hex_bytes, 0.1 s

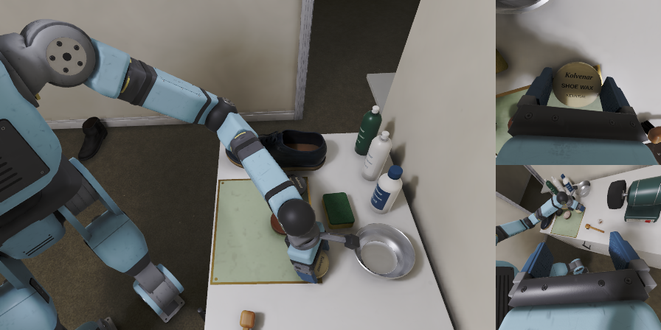R -261 358 -36, 71 46 52, 41 34 -85, 94. L 116 752 318, 29 95 -14, -44 0 -90, 79. Camera 781, -5 77 64, 100 6 0

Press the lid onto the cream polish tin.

8008008008008008000008048007F38008008004C4
